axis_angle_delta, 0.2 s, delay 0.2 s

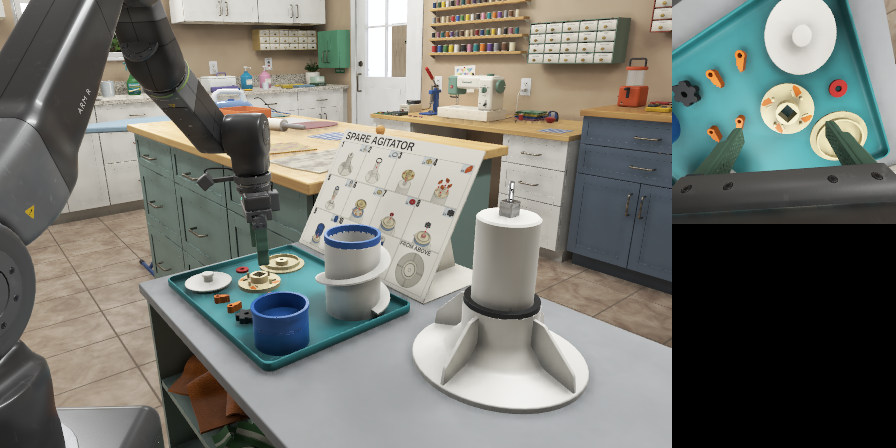R 643 -171 81, 0 -3 -100, 97 26 -1, 96. Base. Camera -296 -319 437, 95 0 -31, -1 -100 -2

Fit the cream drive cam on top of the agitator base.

position: 0.4 0.7 -2.8; rotation: 0.76 -0.02 0.65 1.7
base: 0.0 0.0 0.0
